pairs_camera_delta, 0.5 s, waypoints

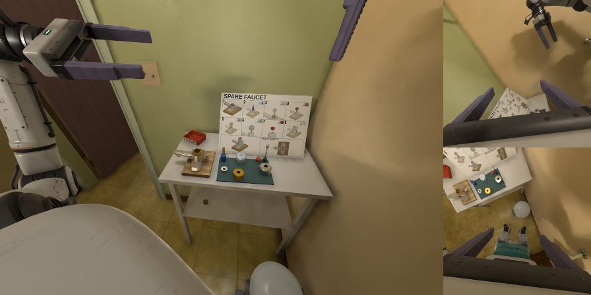R 185 -84 128, 0 80 60, 79 37 -49, 128. L -172 -205 317, 98 -4 17, 13 86 -50, 128. Base. Head 38 37. Camera 515, 0 -80 -60

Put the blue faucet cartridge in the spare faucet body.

R: position x=+0 y=+0 z=+0 | L: position x=+82 y=+70 z=+167 rotation rx=-13.6 ry=-18.3 rz=-6.8 | base forward=+0 left=+0 turn_left=+0.0 | head pan=-0.1 tilt=-0.1
